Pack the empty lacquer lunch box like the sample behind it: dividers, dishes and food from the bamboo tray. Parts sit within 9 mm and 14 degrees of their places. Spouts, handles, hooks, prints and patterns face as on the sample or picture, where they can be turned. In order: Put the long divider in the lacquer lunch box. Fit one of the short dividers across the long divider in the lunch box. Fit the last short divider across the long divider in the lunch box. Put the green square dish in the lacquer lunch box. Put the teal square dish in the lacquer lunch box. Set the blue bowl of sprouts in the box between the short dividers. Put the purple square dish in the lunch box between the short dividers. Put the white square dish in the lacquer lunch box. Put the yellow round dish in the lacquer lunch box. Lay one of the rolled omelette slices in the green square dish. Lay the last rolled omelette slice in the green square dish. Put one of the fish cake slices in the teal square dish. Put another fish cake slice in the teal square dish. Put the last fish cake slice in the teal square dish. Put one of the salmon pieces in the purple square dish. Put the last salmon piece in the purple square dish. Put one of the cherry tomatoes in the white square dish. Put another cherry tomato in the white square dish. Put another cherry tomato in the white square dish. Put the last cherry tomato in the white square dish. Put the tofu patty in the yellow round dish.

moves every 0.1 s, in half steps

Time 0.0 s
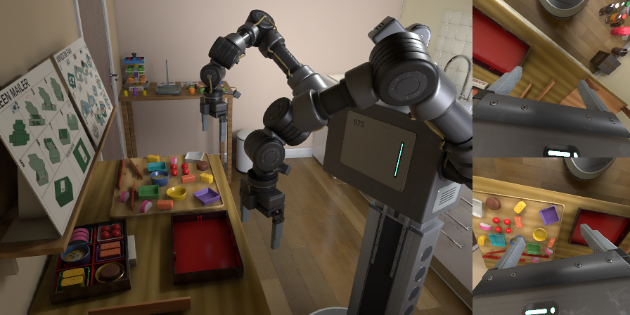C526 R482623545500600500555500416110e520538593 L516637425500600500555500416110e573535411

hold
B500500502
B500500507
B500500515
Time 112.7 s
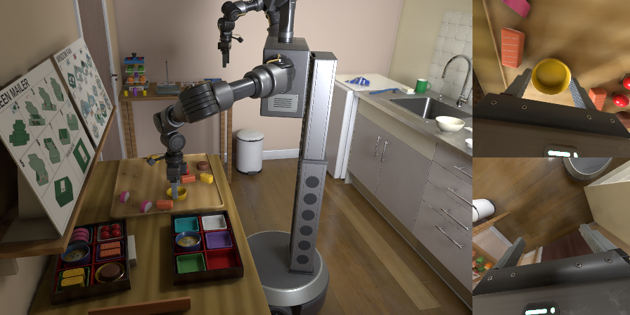C526 R487606768500600500489500401110e547521780 L445684549500600500495500600076e474582506

L504452494
L514432471500498500500
L532430444500494500500
L544448417500484500500e584474440
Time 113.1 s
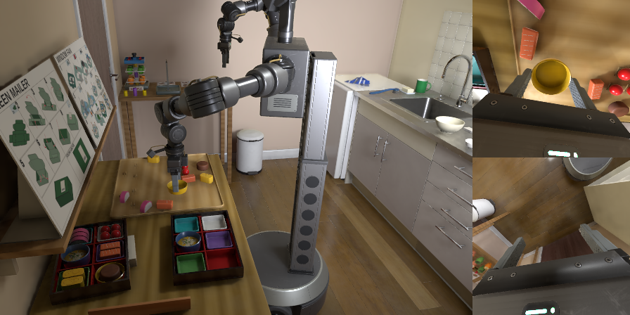C526 R487607768500600500489500401110e547521780 L448672543500600500493500600076e481576500

L551472402500474500500
L555488394500468500500
L555494398500468500500
L555496396500466500500
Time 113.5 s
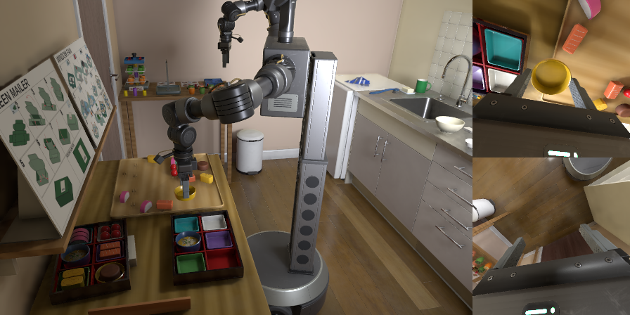C526 R487606767500600500489500401110e547521780 L459669522500600500473500596076e502576487

L553498398500466500500
L555498396498466498500
L555500396498466498500
L553502396500466500500
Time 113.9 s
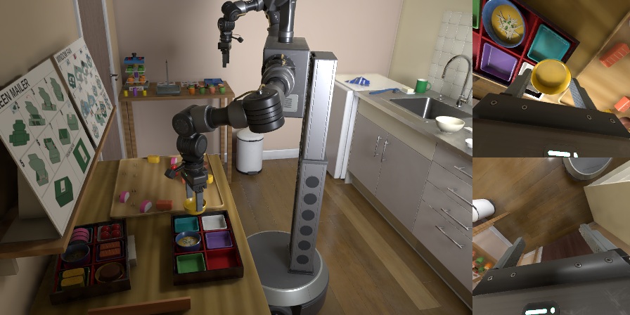C526 R487606768500600500489500401110e547521780 L468668504500600500454500589076e522579481

L555502396500466500500
L555504396498466500500
L553504398498468500500e558494496
L555506396498466500500
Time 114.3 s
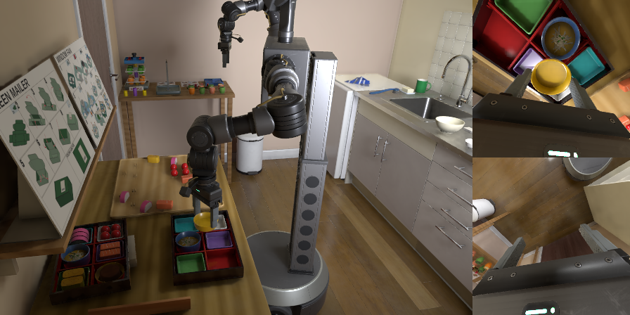C526 R487606768500600500489500401110e547521780 L480669480500600500432500573076e537580480

L553506398500468500500
L549508404500472500500e524486498
L544508415498480500500e514486499
L534506435498488500500e508494499
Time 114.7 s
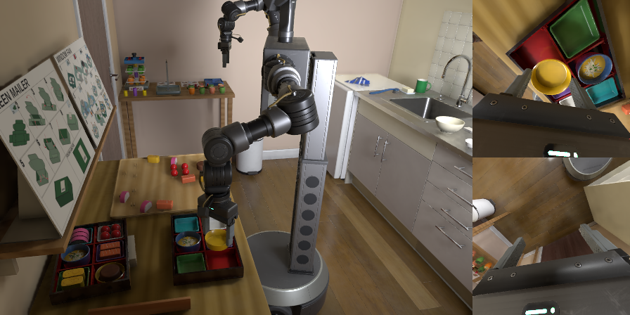C526 R487606768500600500489500401110e547521780 L489670463500600501420500560076e542578480

L521502456498494500500
L511500479
hold
L500500500
hold
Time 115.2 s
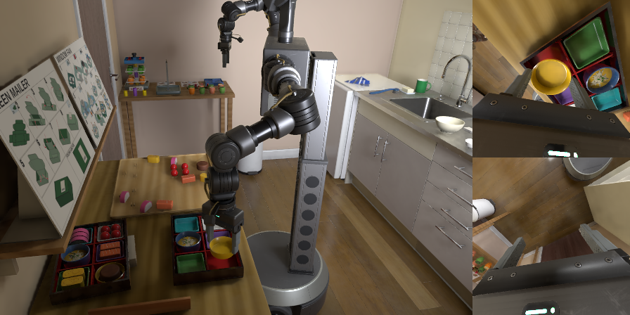C526 R487606768500600500489500401110e547521780 L493671455500600500417500556076e543578480

hold
L500516500
L498532500
L498542500
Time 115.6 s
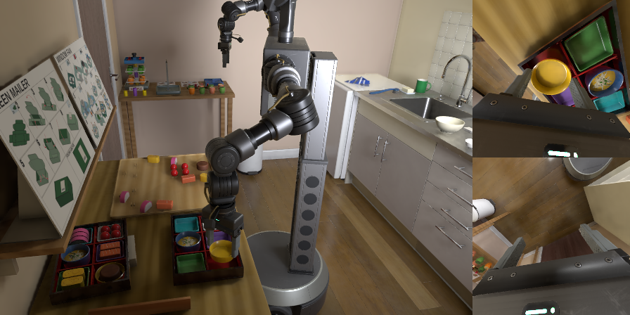C526 R487606768500600500489500401110e547521780 L493675455500600500417500556076e542578480

L498542502
L502536502
L502526500
L500518500
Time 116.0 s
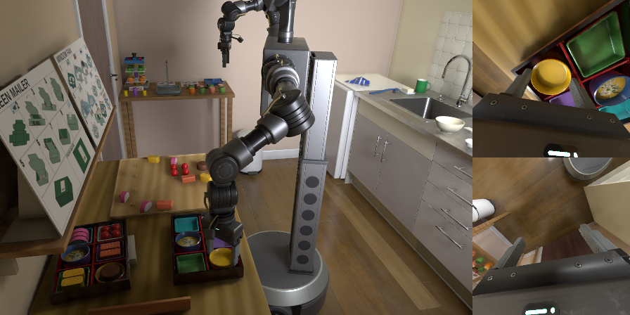C526 R487606768500600500489500401110e547521780 L493682455500600500417500556076e538579480

L500510500
L500506502
L500502500500500500504
hold
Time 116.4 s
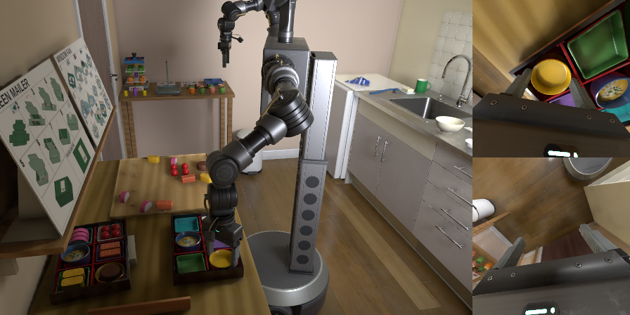C526 R487606768500600500489500401110e547521780 L493684455500600500417500556078e537579480

L500500500
hold
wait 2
L500478504
L497458514
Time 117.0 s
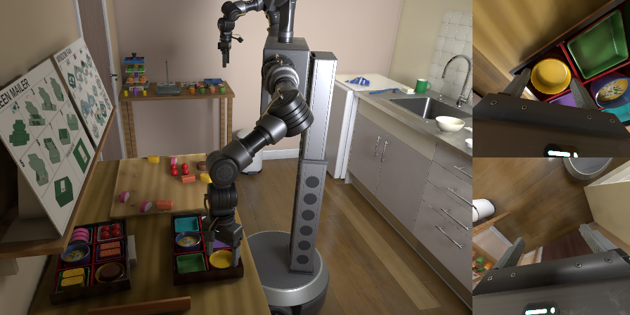C526 R487606768500600500489500401110e547521780 L493682455500600500417500556080e538579480

L493450547
L488458579
L483470601500498500500e522504500
L480484610502496500483e504508498
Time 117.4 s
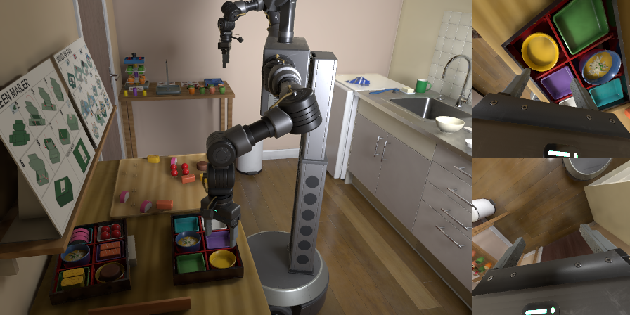C526 R487606768500600500489500401110e547521780 L491674469500600499417500556080e544578480

L478492614502496500500e488506497
L478496612502496500500e476500498
L476498612500496500500e462504499
L474498612502494500500
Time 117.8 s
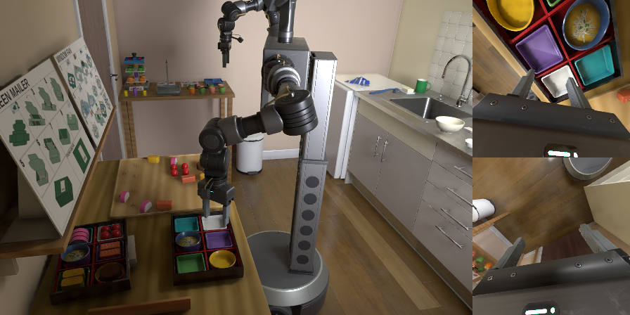C526 R487606768500600500489500401110e547521780 L486673491500600499415500553063e540579480

L472498610
L472498608502496500500
L472500608500496500500
L470500608500494500500
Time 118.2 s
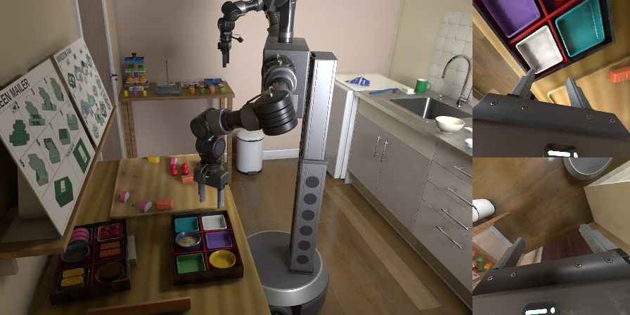C526 R487606768500600500489500401110e547521780 L481672511500600500414500551063e525579481

L470500610
L470500612502494498500e382504530
L472500610
L474500608500494500500
